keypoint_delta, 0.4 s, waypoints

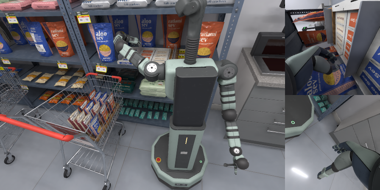R 562 1149 469, 11 97 -20, 37 15 92, 81, tips 13 -10 103, 18 89 104, 3 90 105, -11 90 102. L -100 601 1374, 22 71 67, -97 6 24, 13, tips 13 -26 104, 19 -52 105, 6 -52 106, -8 -34 55. Base. Camera 1631, -5 67 74, 100 8 0

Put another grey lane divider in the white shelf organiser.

R500500500 L646487501483531464492532462t500500500i500500500m500500500r500500500
